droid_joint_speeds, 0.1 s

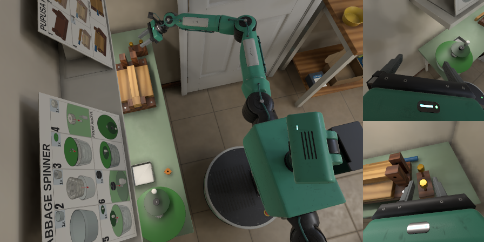R joints 89 104 -99 75 -42 35 -56, 478 -842 102, 85 -1 -53, -1 -100 0, 50. L joints 67 53 -27 119 -100 88 3, 577 251 325, 63 -44 -64, -70 -69 -21, 110. Torso joints 575. Base. Camera 449 59 1190, -6 -34 -94, -97 23 -2

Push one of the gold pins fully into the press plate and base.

[0.01, 0.00, -0.02, 0.01, 0.02, -0.03, -0.04, 0.91, 0.00, 0.00, 0.00, 0.00, 0.00, 0.00, 0.00, 0.00, 0.000, 0.000, 0.000, 0.00]
